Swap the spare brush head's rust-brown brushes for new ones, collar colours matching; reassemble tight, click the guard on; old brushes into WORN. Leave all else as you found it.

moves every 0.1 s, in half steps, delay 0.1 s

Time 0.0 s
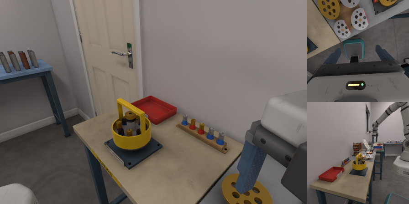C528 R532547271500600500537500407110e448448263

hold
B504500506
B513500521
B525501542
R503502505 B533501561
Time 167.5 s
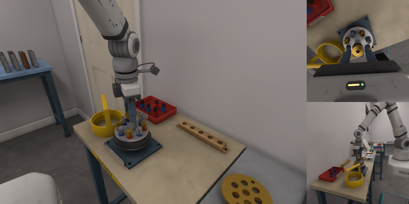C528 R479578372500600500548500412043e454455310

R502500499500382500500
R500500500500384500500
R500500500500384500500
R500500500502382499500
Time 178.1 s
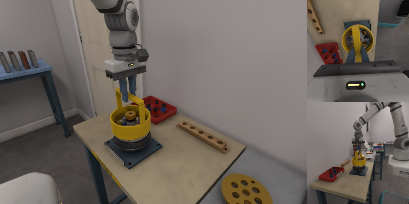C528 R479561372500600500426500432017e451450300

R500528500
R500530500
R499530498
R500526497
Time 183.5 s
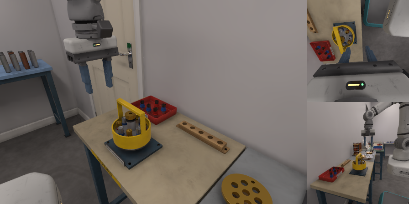C528 R463545356500600500427500432046e440445276

done
